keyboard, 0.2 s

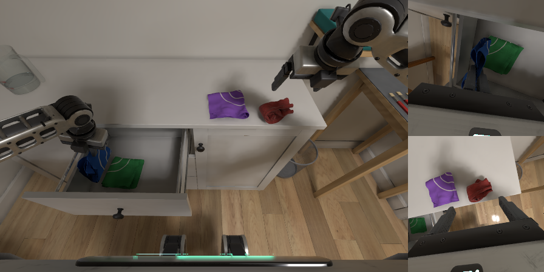R 242 281 363, 1 90 43, 100 0 -2, 100. L -380 495 288, -31 95 1, 95 31 -2, 4. Base. Head 0 54. Camera 1251, 0 81 58, 100 0 0

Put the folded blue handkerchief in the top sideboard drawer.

L> a6 f13 w2 j1 x4
